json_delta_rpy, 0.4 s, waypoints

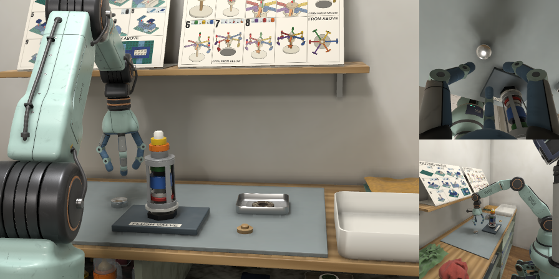R 524 142 119, -1 -1 -100, -2 -100 1, 58, tips 0 -37 147, 32 18 146, -32 19 146. Base. Camera -663 -463 450, 94 29 -20, 29 -96 -3

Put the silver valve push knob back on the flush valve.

{"arm": {"position": {"x": 10.0, "y": 20.5, "z": -68.5}, "rotation": {"roll": 0.5, "pitch": -0.3, "yaw": 0.7}, "index": {"index_x": -0.1, "index_y": 0.0, "index_z": 0.0}, "middle": {"middle_x": 0.1, "middle_y": -0.1, "middle_z": 0.0}}}
